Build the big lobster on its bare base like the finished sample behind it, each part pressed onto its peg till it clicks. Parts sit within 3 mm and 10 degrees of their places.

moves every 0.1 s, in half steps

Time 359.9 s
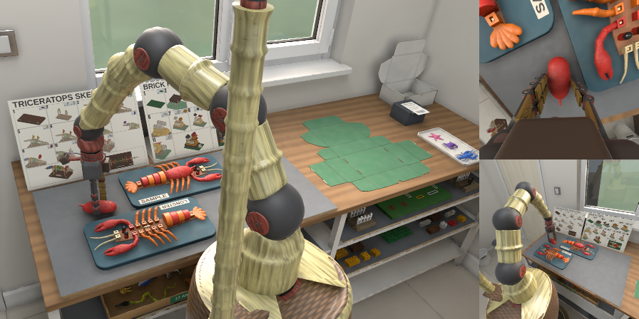C535 R407740526501600500514500401052e465593482

R503456500
R509430498498498501500
R521420490498496501500
R543426479500490500500
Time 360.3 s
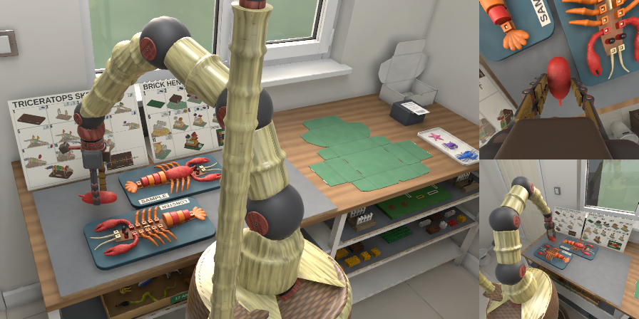C535 R409727525499600500515500401052e470585478

R568448468500482500500
R587474457499478498500
R600490451499476498500
R604498449499476498500
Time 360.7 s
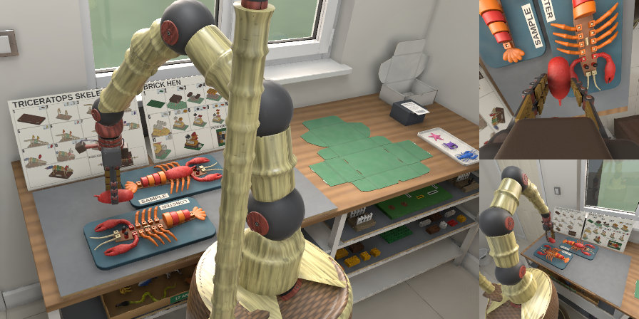C535 R426721516499600500530501405052e482574471

R603498451499476498500
R593498454500478497500
R578498462500482497500
R552498474499488498500
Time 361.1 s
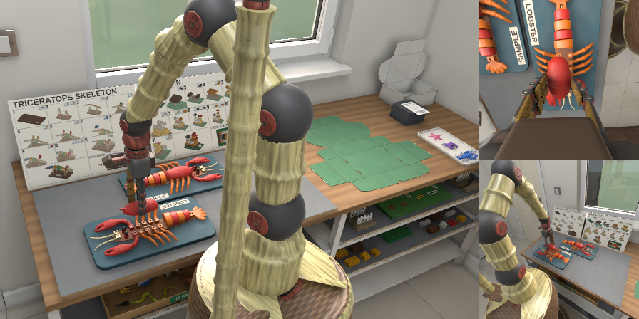C535 R446721506500600501545501411052e493567464

R526504488499494498500
R510524496
R503544500
R500542500
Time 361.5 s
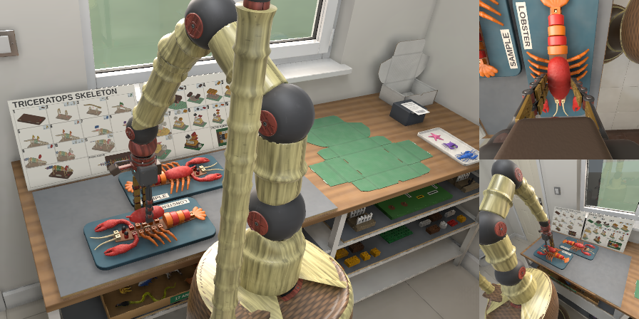C535 R449726504501600500548499412052e492569466

R503528500
R504512499
hold
hold
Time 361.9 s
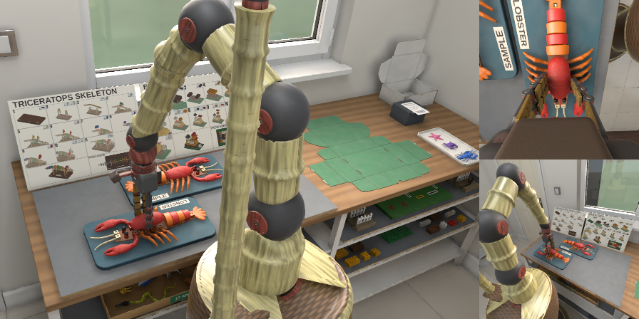C535 R449731504500600500548500412052e490572468

hold
R503502500
R504506502
R504508502
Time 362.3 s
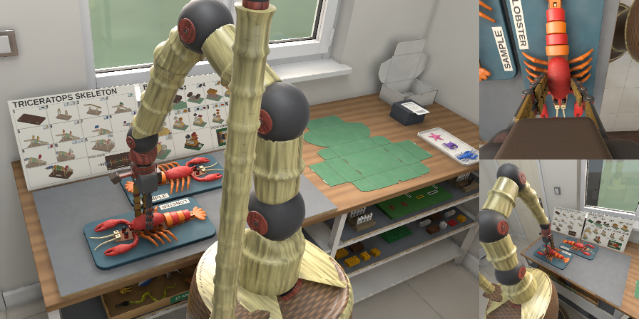C535 R449732504500600500548500412052e489572468

R503504500
R502506499
R502506499
R503504500
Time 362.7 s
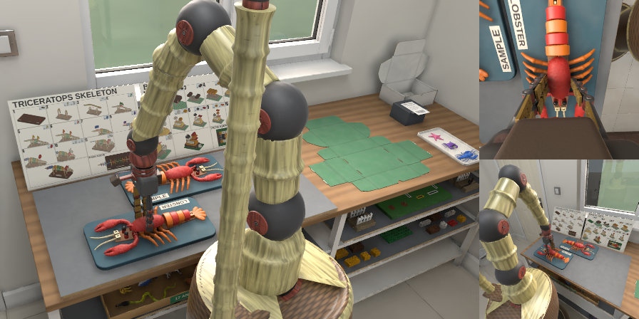C535 R449734504500600500548500412052e488574469

hold
hold
R503500500
R503504500
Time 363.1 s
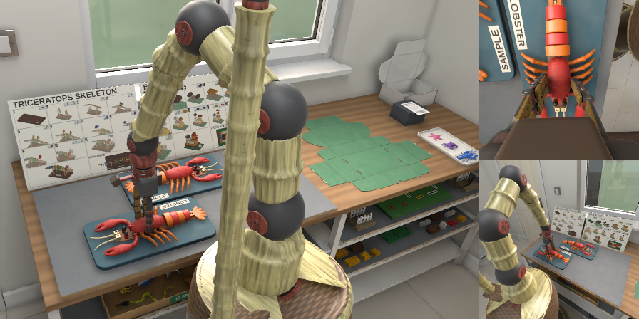C535 R449735504500600500548500412052e488574470

R503508500
R503510500
R503510500
R503510500
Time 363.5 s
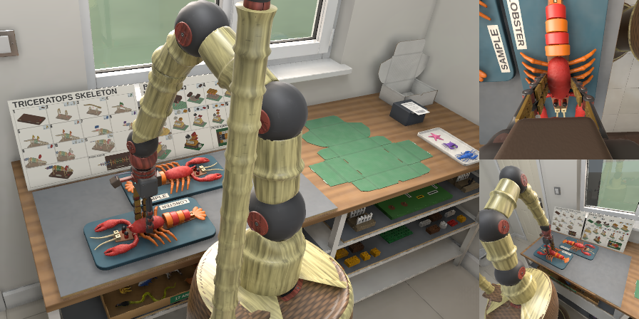C535 R449735504500600500548500412052e487575470

hold
hold
R503504500498500501510
R503496500
hold
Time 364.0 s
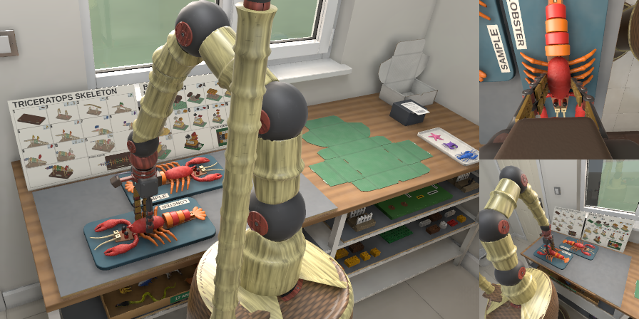C535 R449735504500600500548500412052e487575470

R503496500500500500500
hold
hold
R504496499
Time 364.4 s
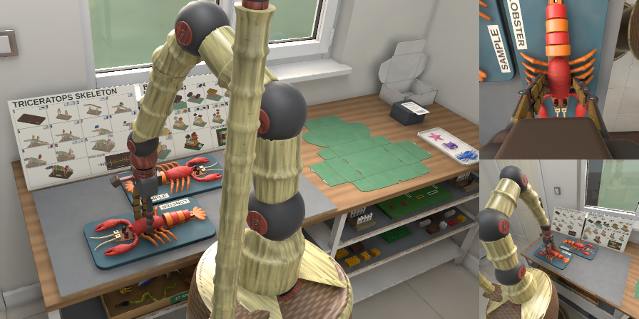C535 R449735504500600500548500412062e488574470

R504494499
R503486500
R502476499
R502464499
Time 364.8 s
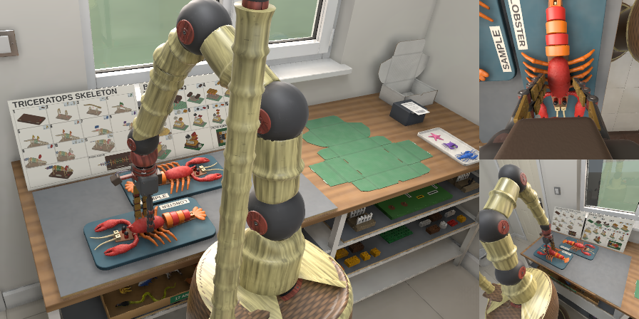C535 R449733504500600500548500412062e489573469

R503452500
R504432499
R507414496
R521406485
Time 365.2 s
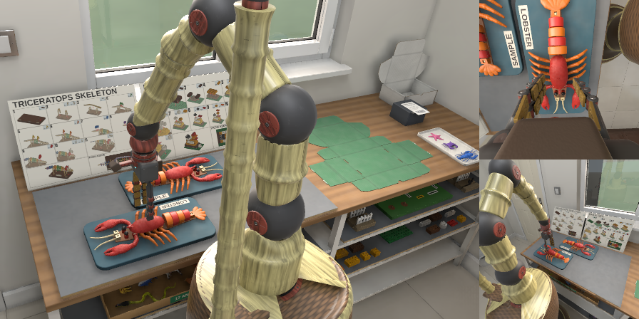C535 R449719504500600500548500412062e496565462

R539410469
R553428457
R557452453
R545476464
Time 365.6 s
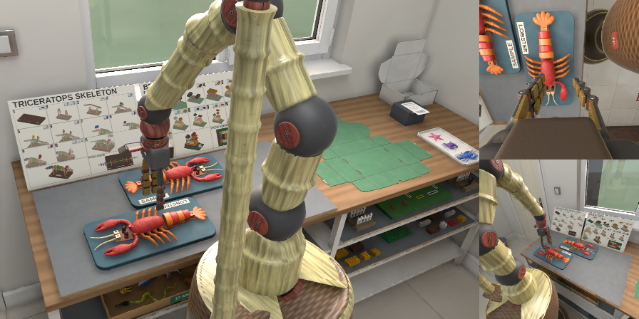C535 R459704495499600501548501412062e511556449

R526492481
R510500494
hold
R503498497
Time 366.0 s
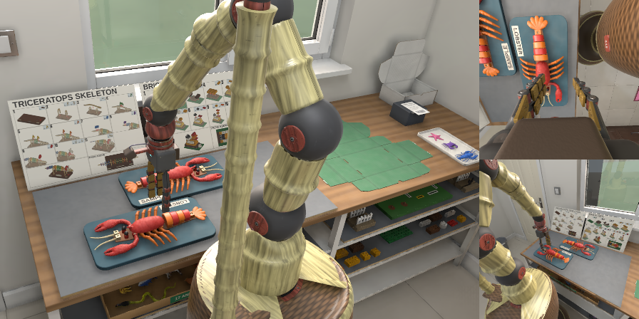C535 R462703493500600500548500412062e513555447

hold
R504496499
hold
hold
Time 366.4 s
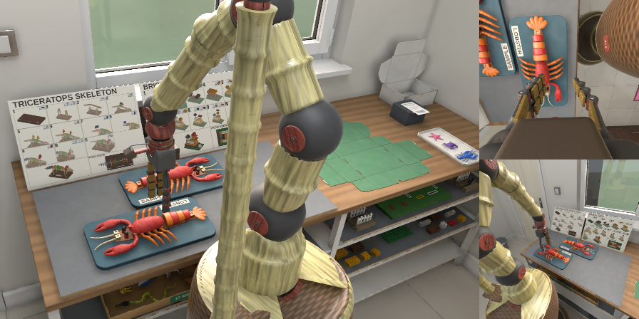C535 R462703492500600500548500412062e514555447

hold
hold
hold
hold
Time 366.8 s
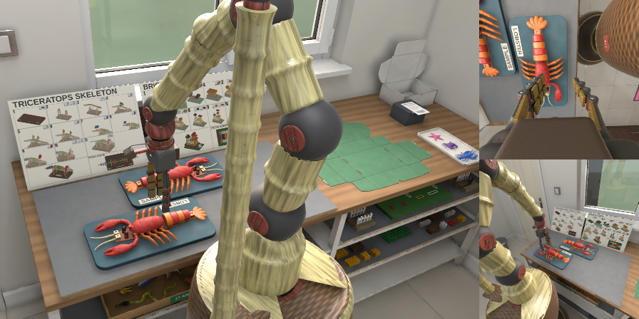C535 R462703492500600500548500412062e514555447

hold
hold
hold
hold
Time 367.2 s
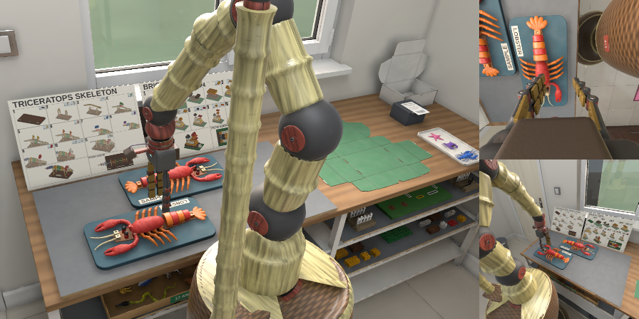C535 R462703492500600500548500412062e514555447

done
